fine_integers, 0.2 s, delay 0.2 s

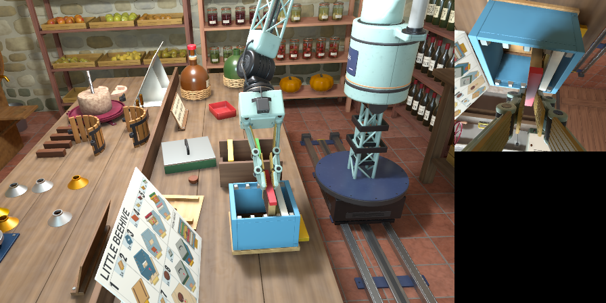R 622 889 173, -3 77 -63, -100 -4 1, 16. Base. Camera 717 1647 706, 1 -86 -50, -100 1 -4
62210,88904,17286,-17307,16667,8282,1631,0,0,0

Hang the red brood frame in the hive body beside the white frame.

62259,88877,14010,-17197,16649,8210,887,0,0,0
